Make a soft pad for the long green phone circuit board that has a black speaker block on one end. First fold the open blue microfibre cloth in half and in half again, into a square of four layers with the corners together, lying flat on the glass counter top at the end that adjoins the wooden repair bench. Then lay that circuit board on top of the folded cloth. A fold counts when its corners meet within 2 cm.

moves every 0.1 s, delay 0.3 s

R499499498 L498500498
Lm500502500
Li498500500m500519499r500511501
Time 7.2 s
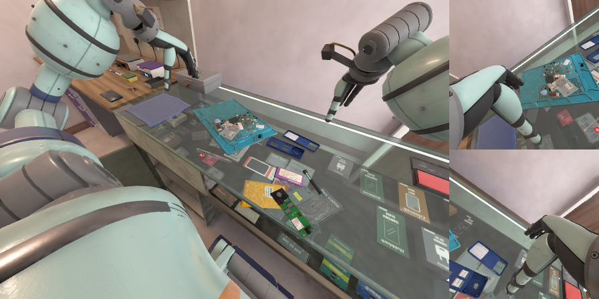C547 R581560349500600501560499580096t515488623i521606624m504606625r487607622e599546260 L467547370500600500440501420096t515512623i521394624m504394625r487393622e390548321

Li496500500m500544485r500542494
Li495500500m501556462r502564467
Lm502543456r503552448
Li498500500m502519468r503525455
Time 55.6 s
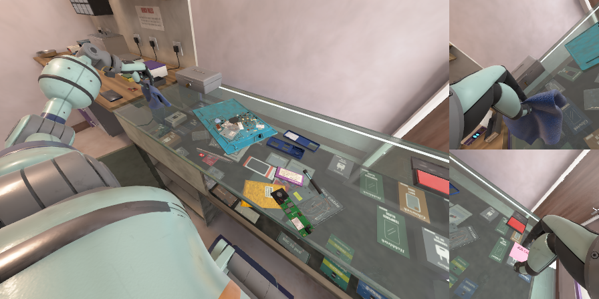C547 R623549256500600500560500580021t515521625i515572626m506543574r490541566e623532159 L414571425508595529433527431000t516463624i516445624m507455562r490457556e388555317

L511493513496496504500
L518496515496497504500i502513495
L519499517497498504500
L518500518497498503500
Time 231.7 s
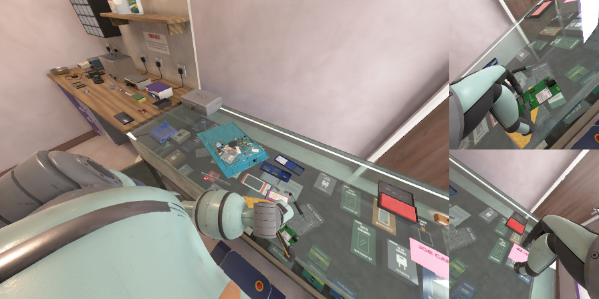C547 R625588257500600500560500580021t515521624i515573626m506543574r490540566e620540152 L545638294500600500421500438021t517479607i517430608m507456565r490458557e449618298

hold
hold
L496492503
L493485509
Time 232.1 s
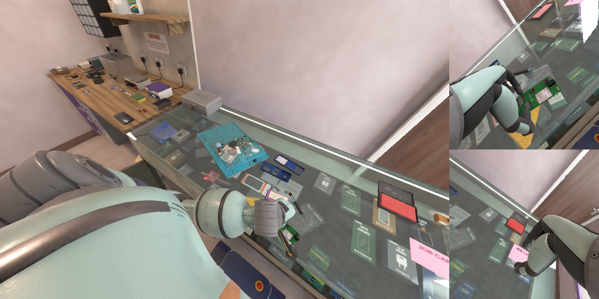C547 R625588257500600500560500580021t515521624i515573626m506543574r490540566e620540152 L545636294500600500421500438021t517479607i517430608m507456565r490458557e450618299

L487485516
L481489521500500500500
L476493526
L472495529500499500500e470484520
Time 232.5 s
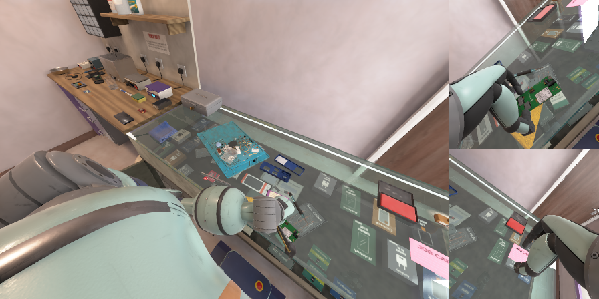C547 R625588257500600500560500580021t515521624i515573626m506543574r490540566e620540152 L543633297500600500421500438021t517479607i517430608m507456565r490458557e448617302

L470497531500498500500e467481520
L469497532
L470497531500499500500
L470497531500498500500
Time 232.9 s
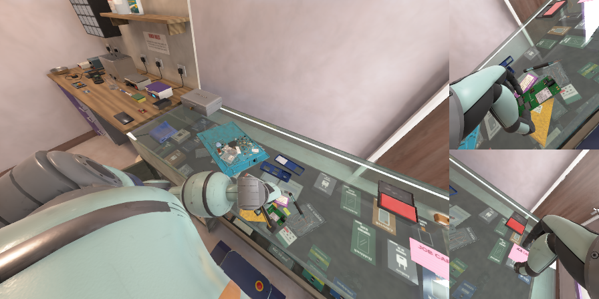C547 R625588257500600500560500580021t515521624i515573626m506543574r490540566e620540152 L532630309500600500422500437021t517479607i517430608m507456565r490458557e434610308

L470498531
L469498531
L469497531501499500500
L468497531500498500500
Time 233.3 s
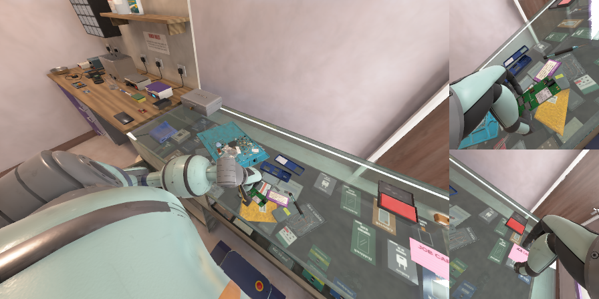C547 R625588257500600500560500580021t515521624i515573626m506543574r490540566e620540152 L520629323500600500424500436021t517479607i517430608m507456565r490458557e417600313

L466499532500498500500
L463499532500498500500
L460499532
L459499531501498500500
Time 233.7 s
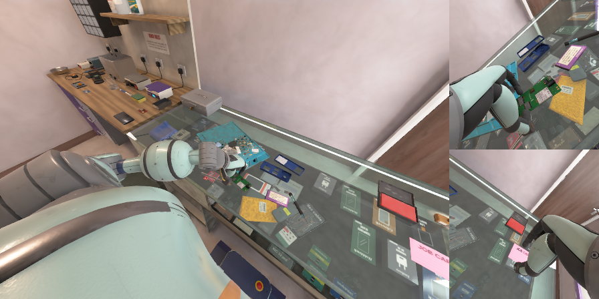C547 R625588257500600500560500580021t515521624i515573626m506543574r490540566e620540152 L506628337500600499425500434021t517479607i517430608m507456565r490458557e402585315

L457499531501497501500e483451507
L455499531e489442510
L455498531500498501500
L457497530500498500500
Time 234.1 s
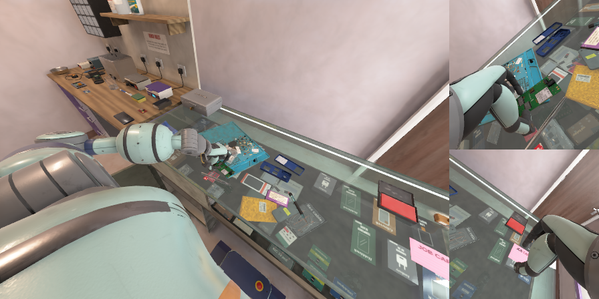C547 R625588257500600500560500580021t515521624i515573626m506543574r490540566e620540152 L490628352500600500426500433021t517479607i517430608m507456565r490458557e389561317

L457496530
L458495529501499499500
L459496528501499500500
L459498528500498500500
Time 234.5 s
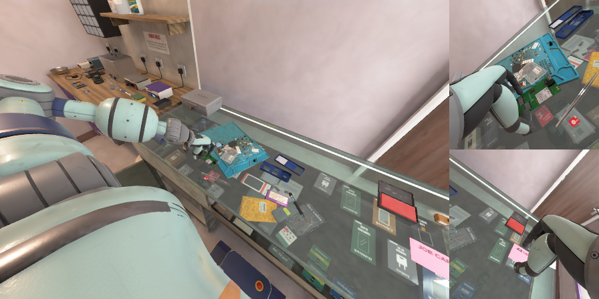C547 R625588257500600500560500580021t515521624i515573626m506543574r490540566e620540152 L473628366499600498428498431021t517479607i517430608m507456565r490458557e390530321

L459498528500498500500
L461498530501498500500
L463498531501498500500
L464498530
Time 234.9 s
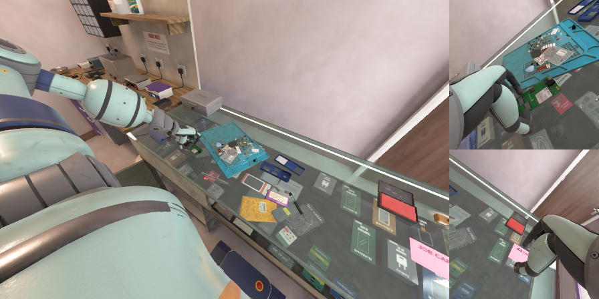C547 R625588257500600500560500580021t515521624i515573626m506543574r490540566e620540152 L456627381500600499429499429021t517479607i517430608m507456565r490458557e397517324

L462498530500499500500
L460498530
L463498526501499501500
L468498522501499501500
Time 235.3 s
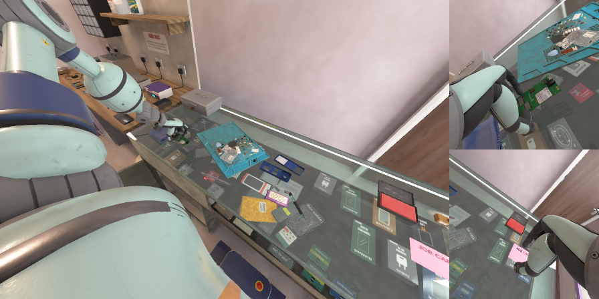C547 R625588257500600500560500580021t515521624i515573626m506543574r490540566e619540152 L439626395500600499431500428021t517479607i517430608m507456565r490458557e415510335

L473498519
L475499517
L476499516
L478499514
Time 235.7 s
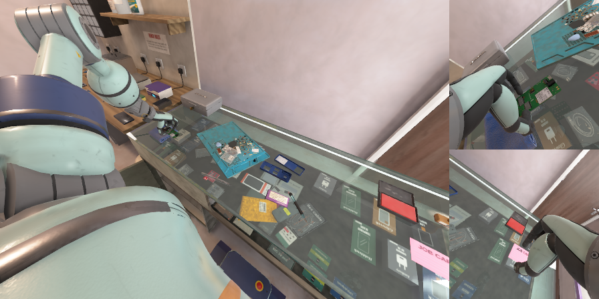C547 R625588257500600500560500580021t515521624i515573626m506543574r490540566e620540152 L425626407500600500432500427021t517479607i517430608m507456565r490458557e419518339

L484499509e501523505
L491499505e496517500
L495499501500500500500e492516499
L497499498499500499500e485517495
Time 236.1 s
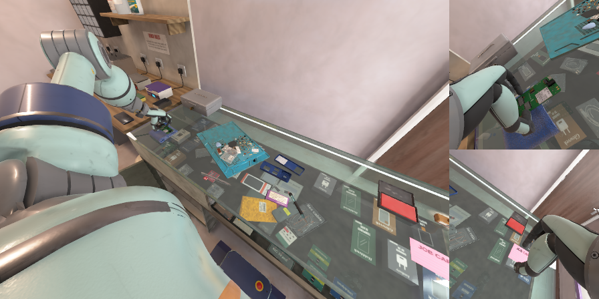C547 R625588257500600500560500580021t515521624i515573626m506543574r490540566e620540151 L415627414500600499432499427021t517479607i517430608m507456565r490458557e417526340

R499499499 L493496501501500500500e478518489
L490493503502499501500e483517492
hold
hold
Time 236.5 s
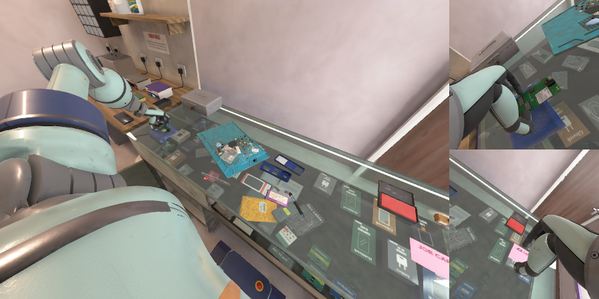C547 R625588257500600500560500580021t515521624i515573626m506543574r490540566e620540152 L414627416501600498431499427021t517479607i517430608m507456565r490458557e407531335

hold
L500497497
hold
R498500498 L499497496
